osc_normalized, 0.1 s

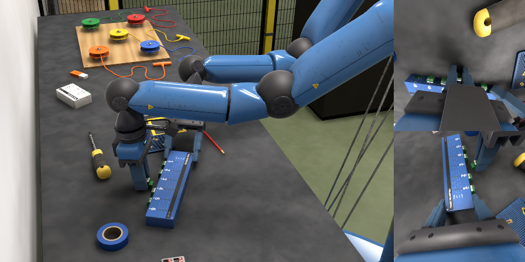R 568 138 873, 8 70 -71, 99 -11 0, 60. L 650 233 866, -12 2 -99, -12 -99 0, 15. Base. Camera 475 1090 1565, 5 -84 -54, -100 -6 0

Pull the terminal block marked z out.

[0.000, 0.000, 0.000, 0.000, 0.000, 0.000, -0.86, 0.009, 0.075, 0.007, 0.000, 0.000, 0.000, 1.00, 0.000, 0.000, 0.000]
